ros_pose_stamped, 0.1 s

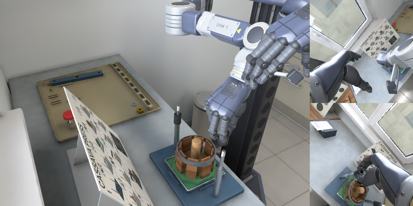R 449 288 261, -1 -1 -100, 100 10 -1, 14, tips 15 33 124, 25 61 125, 6 61 125, -10 43 56, -22 42 51. L 446 375 471, 0 0 -100, -88 48 0, 96, tips 15 12 123, 21 -106 124, 4 -106 125, -13 -107 122, -28 -104 102. Base. Camera 887 595 725, -48 -65 -59, -80 59 -1
right_pose: {position: {x: 0.4490, y: 0.2881, z: 0.2607}, orientation: {x: -0.672, y: -0.740, z: 0.007, w: 0.001}}
right_gripper: {position: 0.0137}
right_thumb: {thumb_x: 0.0153, thumb_y: 0.0325, thumb_z: 0.1240}
right_index: {index_x: 0.0246, index_y: 0.0613, index_z: 0.1252}
right_middle: {middle_x: 0.0057, middle_y: 0.0612, middle_z: 0.1252}
right_ring: {ring_x: -0.0100, ring_y: 0.0430, ring_z: 0.0561}
right_little: {little_x: -0.0219, little_y: 0.0418, little_z: 0.0513}
left_pose: {position: {x: 0.4459, y: 0.3749, z: 0.4709}, orientation: {x: 0.510, y: -0.860, z: -0.001, w: 0.001}}
left_gripper: {position: 0.0960}
left_thumb: {thumb_x: 0.0150, thumb_y: 0.0120, thumb_z: 0.1231}
left_index: {index_x: 0.0211, index_y: -0.1057, index_z: 0.1242}
left_middle: {middle_x: 0.0040, middle_y: -0.1062, middle_z: 0.1253}
left_ring: {ring_x: -0.0125, ring_y: -0.1069, ring_z: 0.1215}
left_little: {little_x: -0.0281, little_y: -0.1044, little_z: 0.1022}
base: {forward: 0.0000, left: 0.0000, turn_left: 0.000}

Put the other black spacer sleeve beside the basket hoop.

right_pose: {position: {x: 0.4490, y: 0.2981, z: 0.2499}, orientation: {x: -0.666, y: -0.746, z: 0.003, w: 0.001}}
right_gripper: {position: 0.0001}
right_thumb: {thumb_x: 0.0164, thumb_y: 0.0518, thumb_z: 0.1169}
right_index: {index_x: 0.0219, index_y: 0.0494, index_z: 0.1212}
right_middle: {middle_x: 0.0061, middle_y: 0.0503, middle_z: 0.1203}
right_ring: {ring_x: -0.0101, ring_y: 0.0434, ring_z: 0.0560}
right_little: {little_x: -0.0213, little_y: 0.0410, little_z: 0.0520}
left_pose: {position: {x: 0.4463, y: 0.3741, z: 0.4710}, orientation: {x: 0.510, y: -0.860, z: -0.001, w: 0.001}}
base: {forward: 0.0001, left: 0.0001, turn_left: 0.000}
